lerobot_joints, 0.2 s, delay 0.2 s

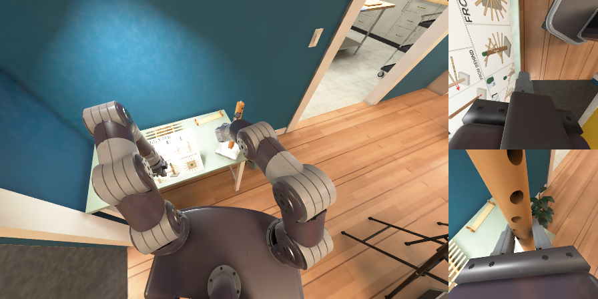R joints -31 31 52 56 -88 37 -53, 611 -10 288, 75 -24 -62, -35 -94 -5, 37. L joints 32 33 33 102 1 12 -109, 346 368 169, 0 0 -100, -97 -24 0, 0. Torso joints 803. Base. Camera 14 8 928, 57 4 -82, 8 -100 0
{"right_j1.pos": -31.3, "right_j2.pos": 30.9, "right_j3.pos": 51.7, "right_j4.pos": 56.3, "right_j5.pos": -88.5, "right_j6.pos": 36.7, "right_j7.pos": -52.6, "right_grip.pos": 40, "left_j1.pos": 32.2, "left_j2.pos": 33.0, "left_j3.pos": 33.3, "left_j4.pos": 101.7, "left_j5.pos": 0.8, "left_j6.pos": 12.1, "left_j7.pos": -108.8, "left_grip.pos": 0, "t1.pos": 802.7, "forward.pos": 0.0, "left.pos": 0.0, "turn_left.pos": 0.0}

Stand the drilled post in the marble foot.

{"right_j1.pos": -31.3, "right_j2.pos": 48.8, "right_j3.pos": 53.6, "right_j4.pos": 37.8, "right_j5.pos": -108.7, "right_j6.pos": 36.7, "right_j7.pos": -43.4, "right_grip.pos": 30, "left_j1.pos": 32.3, "left_j2.pos": 32.8, "left_j3.pos": 33.4, "left_j4.pos": 101.9, "left_j5.pos": 1.0, "left_j6.pos": 11.9, "left_j7.pos": -109.1, "left_grip.pos": 0, "t1.pos": 802.8, "forward.pos": -0.1, "left.pos": 0.1, "turn_left.pos": 0.0}
